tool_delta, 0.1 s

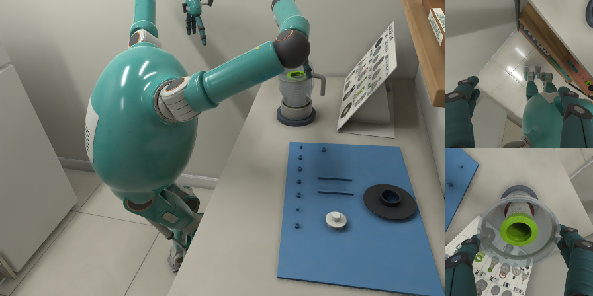R 206 559 1181, 20 97 11, -55 2 84, 120, tips 0 -70 146, 12 67 147, -12 67 147. L -147 489 1407, 0 100 0, 40 0 -92, 126, tips 0 75 145, 12 -74 147, -12 -74 147. Base. Camera 767, -6 60 80, 100 9 0

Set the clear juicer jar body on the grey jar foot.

R501500506500500500485t500536504i500469503m500469503 L500500500 B500500500
